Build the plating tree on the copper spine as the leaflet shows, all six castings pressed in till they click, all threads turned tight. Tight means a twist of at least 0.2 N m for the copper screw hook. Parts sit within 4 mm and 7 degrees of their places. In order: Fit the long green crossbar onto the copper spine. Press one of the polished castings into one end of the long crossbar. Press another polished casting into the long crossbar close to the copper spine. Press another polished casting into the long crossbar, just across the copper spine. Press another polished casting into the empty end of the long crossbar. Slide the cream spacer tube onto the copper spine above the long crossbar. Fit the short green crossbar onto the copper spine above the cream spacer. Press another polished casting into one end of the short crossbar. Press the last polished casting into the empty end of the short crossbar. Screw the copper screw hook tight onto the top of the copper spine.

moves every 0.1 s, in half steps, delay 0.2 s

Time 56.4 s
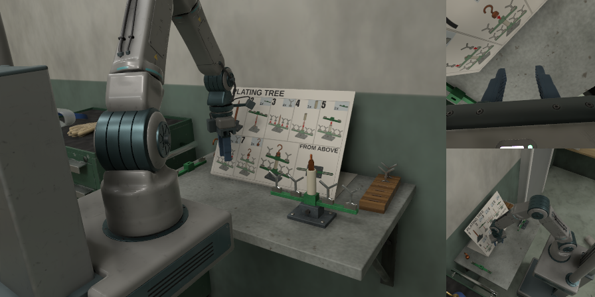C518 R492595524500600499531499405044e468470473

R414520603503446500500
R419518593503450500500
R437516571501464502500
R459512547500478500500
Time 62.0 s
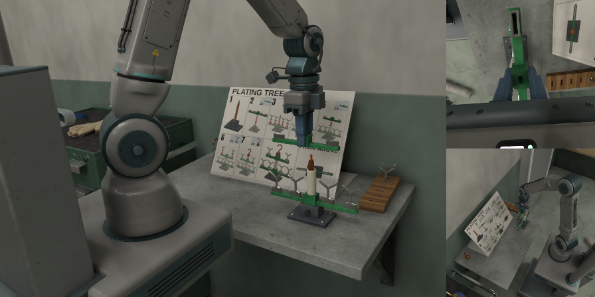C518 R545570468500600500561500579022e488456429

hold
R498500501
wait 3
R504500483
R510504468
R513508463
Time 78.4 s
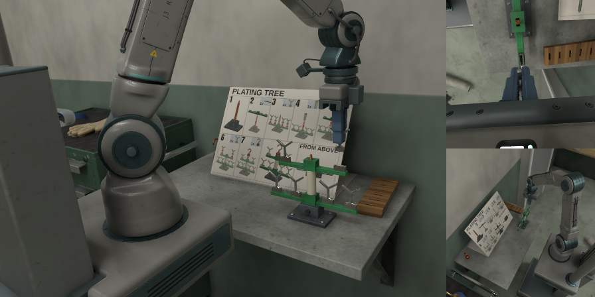C518 R560565450500600500561500579004e492457424

R500514500
R502528499
R503536500
R503536500
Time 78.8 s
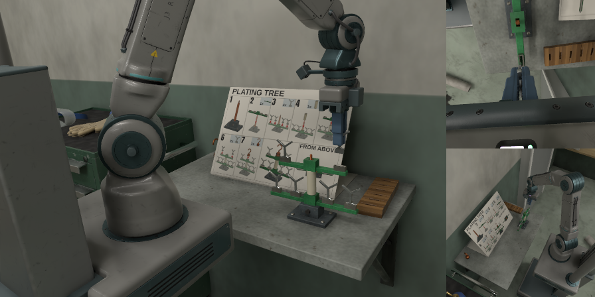C518 R560566451500600500561500579004e493457424

R500530500
R500522500
R500518500
R500518500
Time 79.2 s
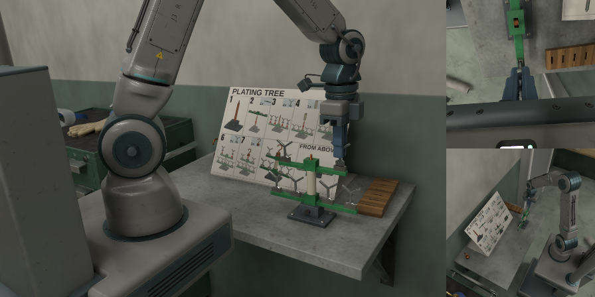C518 R561573451500600500561500579004e497459425

R500516500
R500514500
R499512498
hold
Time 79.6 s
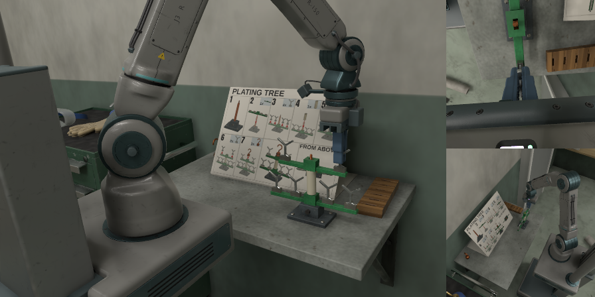C518 R561576451500600500561500579004e499460425

hold
R500504500
R500500500499500498512
R500498500
R500494500
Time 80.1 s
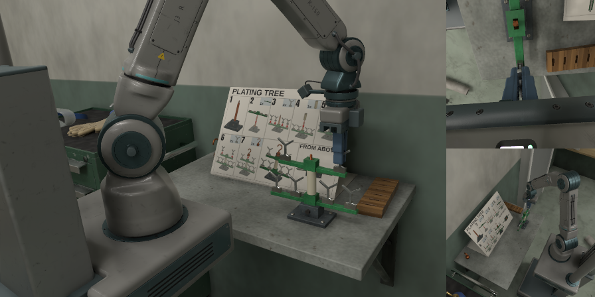C518 R561576451500600501561499579004e499460425

R500476500
R500460500
R498448501
R492448506498500501511
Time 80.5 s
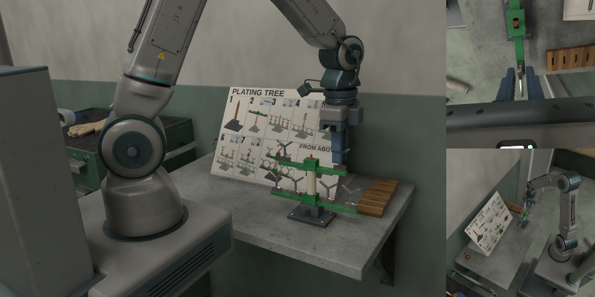C518 R561575451501600500561499579016e498460425

R474458525
R455470546
R431484570
R416496586
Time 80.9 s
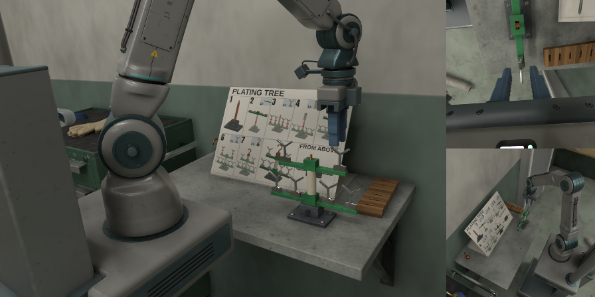C518 R558565453500600500561500579027e491457424

R409502594
R409504597
R410506598500502500500
R411508600500504500500
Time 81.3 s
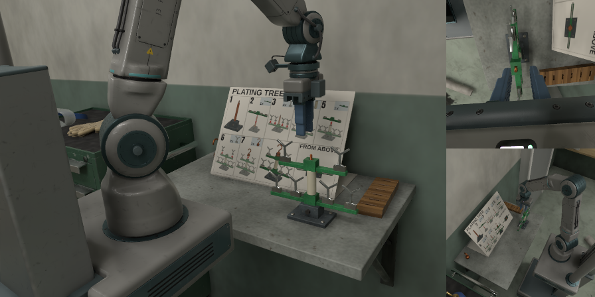C518 R542563469501600500561500579027e483454427

R413508601500512500500
R417508603501520502500
R419510606501532502500
R421510608502540499500
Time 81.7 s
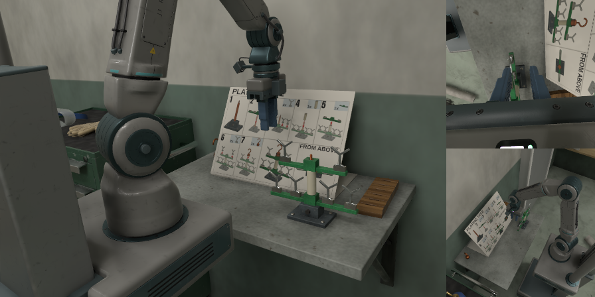C518 R523564490501600499564500577027e480454434

R422512609502550499500
R425512610500558500500
R430514613500562500500
R434516615502562499500
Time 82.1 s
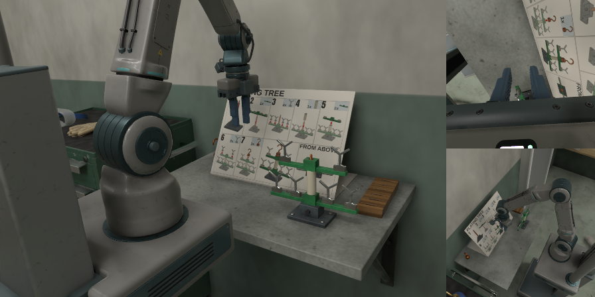C518 R506566513501600500583499556027e480458445

R438518617502564499500
R444520620500564500500
R452526623500564500500
R460532624502562499500
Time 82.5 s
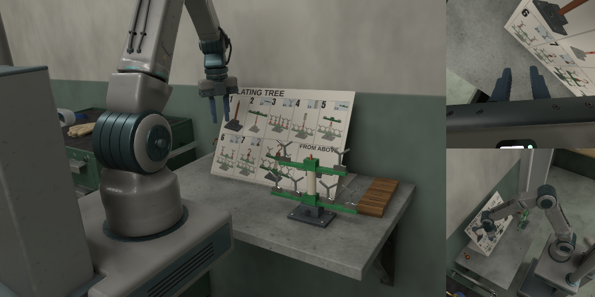C518 R492569536501600499599499515027e478465463

R473540624502562499500
R486548621502562499500
R505564606502560499500
R516572585503556500500
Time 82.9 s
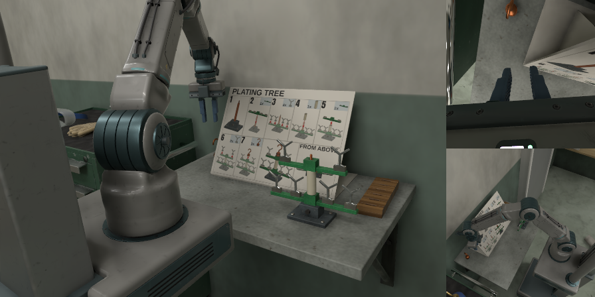C518 R483576562500600499595500470027e474480483

R519564551503540500500
R515548524503524500500
R509526508502512499500
hold
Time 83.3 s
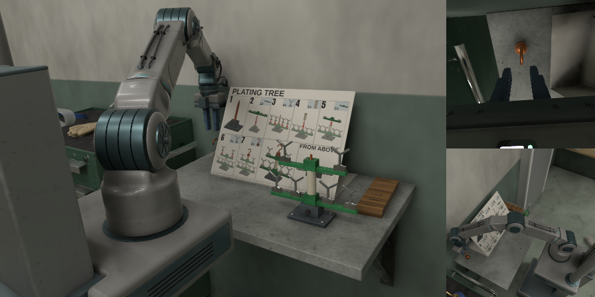C518 R484589580500600499578500437027e472501498

hold
hold
hold
hold
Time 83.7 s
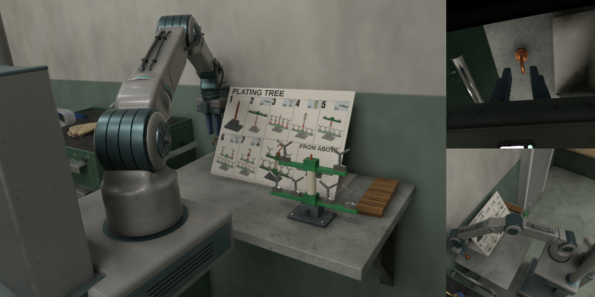C518 R485593581500600499574500433027e472504500

R502500499
hold
hold
hold
R502508499500504500500
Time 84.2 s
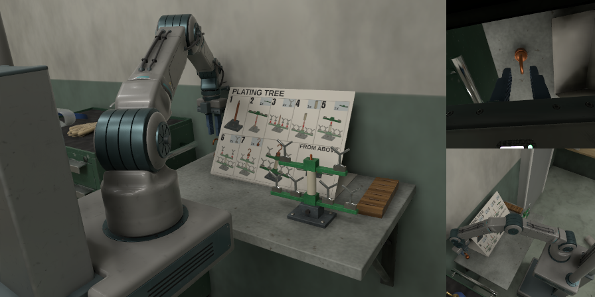C518 R485592581500600500574500433027e473503500

R502520499500508500500
R502532499500508500500
R500540500
R500542500
R500542500
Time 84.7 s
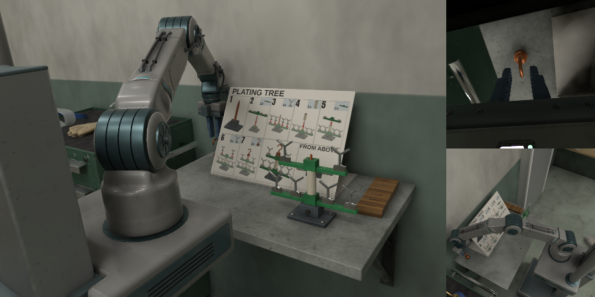C518 R486597581500600500571500430027e473506501

R502538499
R502532499
R500518497
R500506500
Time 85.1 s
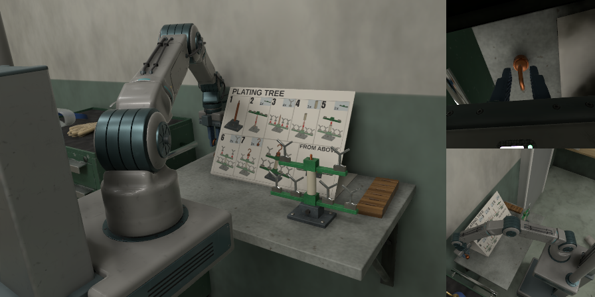C518 R486605581500600500571500430027e473509502

hold
R500500500500502500473
hold
hold
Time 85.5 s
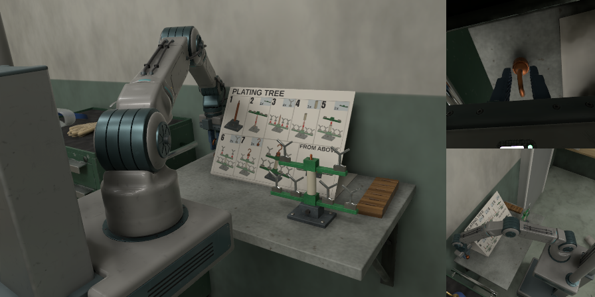C518 R486607581500600500571500430027e473511503

hold
hold
hold
R499478498
R496454495500502500500
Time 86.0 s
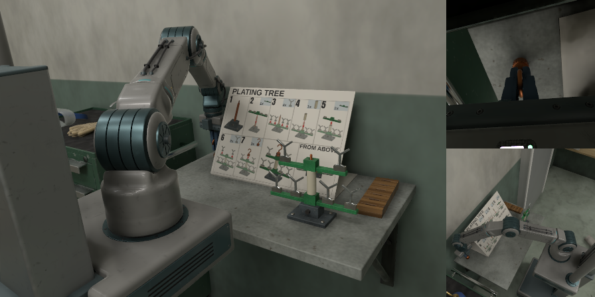C518 R486607581500600500571500429006e473511503

R488422479503514500500
R478406455500526500500
R477402425500534500500
R483412405500538500500
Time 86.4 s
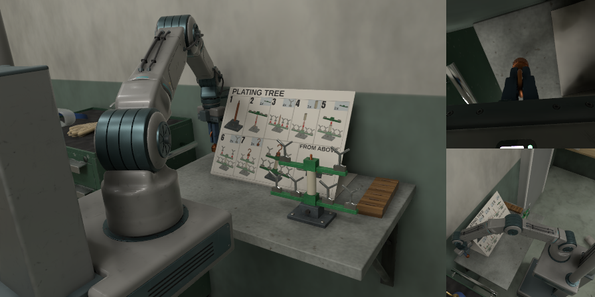C518 R483594577500600501564500423006e471498497

R500422391500542500500
R516432382497544500500
R534442381497544500500
R548450382497542500500
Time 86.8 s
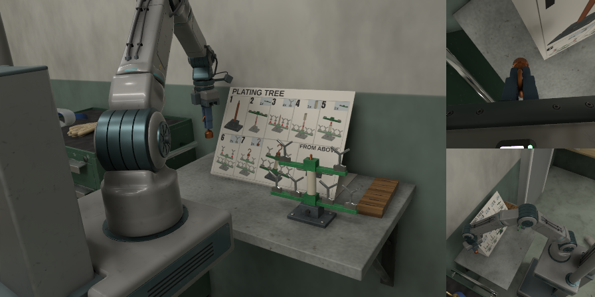C518 R482579558500600501543501410006e467480485

R557454384498542501500
R566460385498542501500
R572464390500542500500
R577466392499542498500
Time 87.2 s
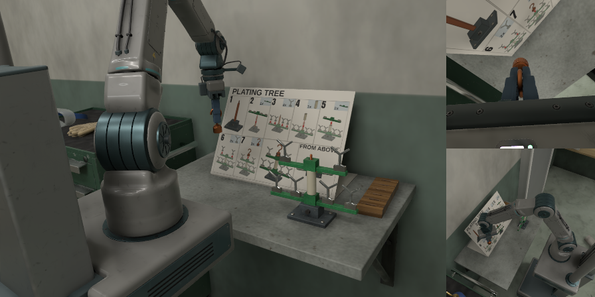C518 R492569534500600500513501401006e467465466

R581468394497542500500
R582470395498542501500
R584474398500542500500
R584476398499542498500
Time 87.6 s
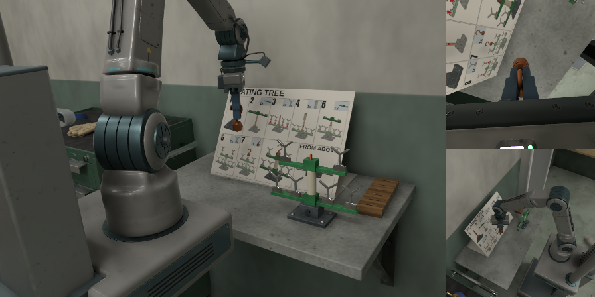C518 R508562512500600500483500401006e468457450

R586480400497540500500
R590482402498538501500
R593488402500532500500
R591494403500524500500
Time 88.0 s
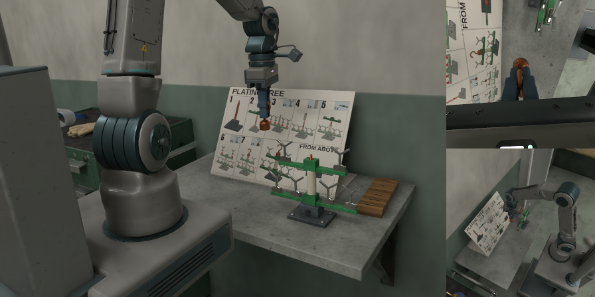C518 R528557488499600500452500412006e471454439

R582506411499514498500
R572518424499508498500
R549528449
R525530471
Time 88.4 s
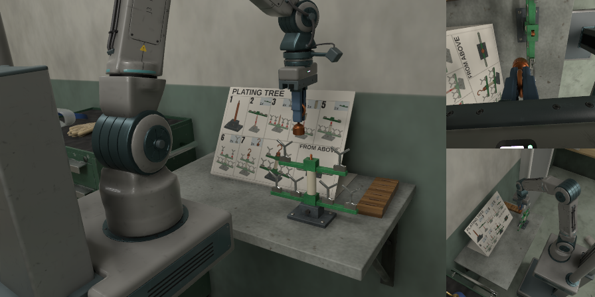C518 R544557471499600500442500419006e476454438

R508520491
hold
R500500500
hold
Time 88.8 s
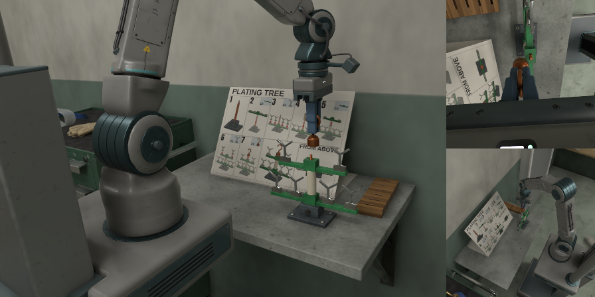C518 R549562466500600500441500419006e481456440

R499500498
R492502491
R486504480500498500500
R486508477
R490510482
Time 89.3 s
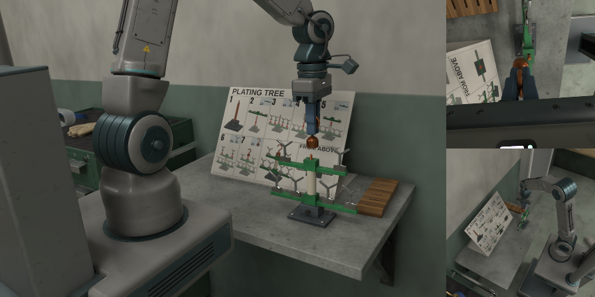C518 R548563465500600500441500419006e480456439

R495508491
hold
hold
hold
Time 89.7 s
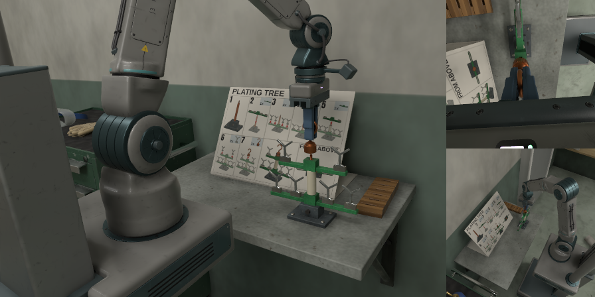C518 R547565461500600500442500419006e479455438

hold
R502502499
R503504497
R503506497
R503508497
R502510499
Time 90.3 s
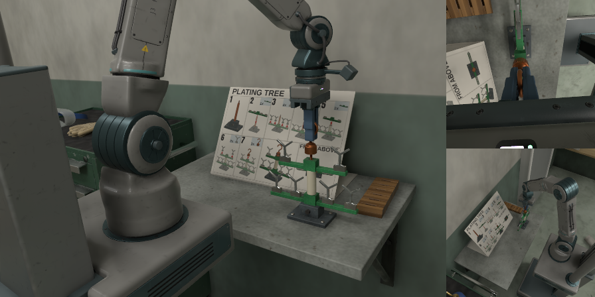C518 R547565461500600500442500419006e480456438

R500510500
R498510501
R498508501
R500508500
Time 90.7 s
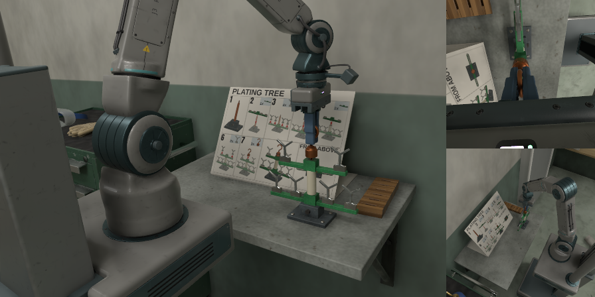C518 R547568461500600500442500419006e481456439

R500500500
hold
hold
hold
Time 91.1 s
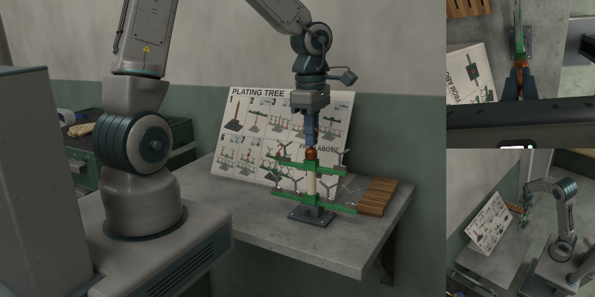C518 R547568461500600501442501419006e481456439

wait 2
R500502500498514501500
R500502500498532501500
R500502500498566501500
R500502500498598501500
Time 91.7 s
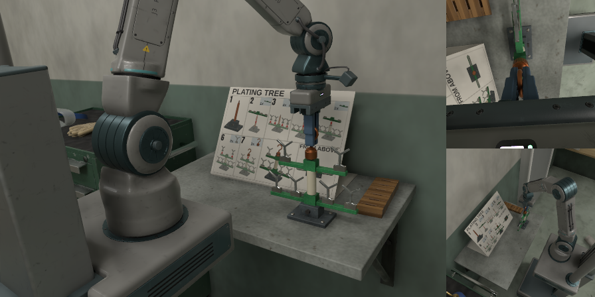C518 R547568461500600501437501423006e481456439

R500502500498614501500
R500502500497618500500
R501502502497618500500
R501502502498618501500
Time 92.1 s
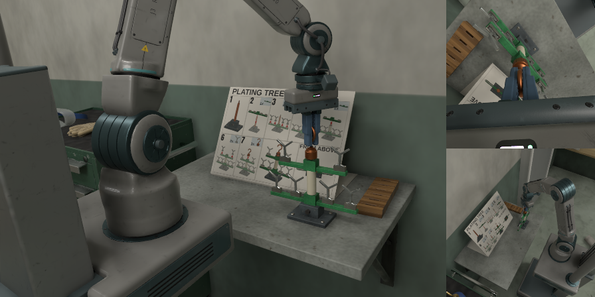C518 R547568461500600501402500480006e480456441

R503502500498618501500
R503502500498610501500
R503502500498572501500
hold
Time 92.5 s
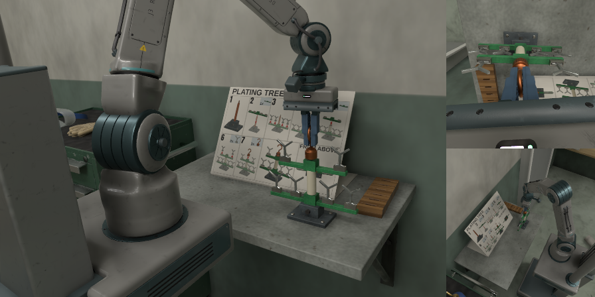C518 R547568461501600501419500559006e478457446

R503502500498506501500
hold
hold
R503502500498500501538
R504500499
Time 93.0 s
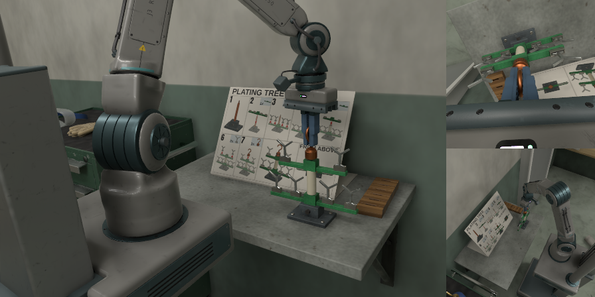C518 R547568461501600501434500575006e477458448

R503498500
R494496499498498501500
R472494497500484500500
R451490494500470500500
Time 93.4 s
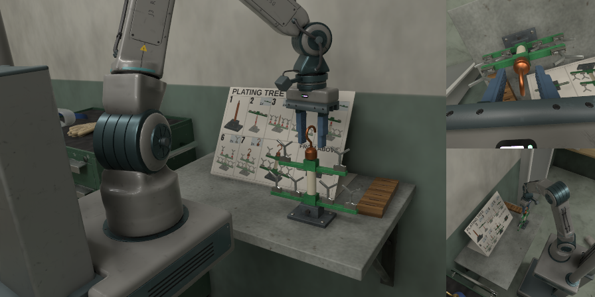C518 R547568461500600500434500575044e477458448

R448484500500462500500
R458484509500460500500
R478492524501460502500
R493496535501462502500
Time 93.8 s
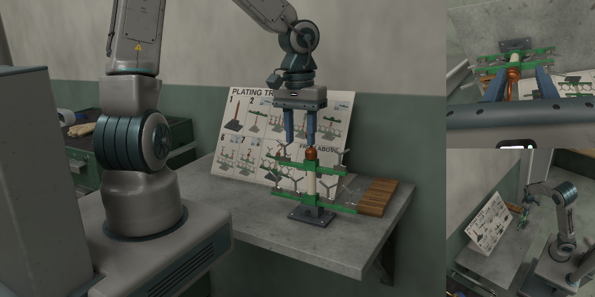C518 R539566460500600500422500562044e472455441

R509498536500462500500
R524500538500460500500
R533502517498460501500
R536500493500460500500
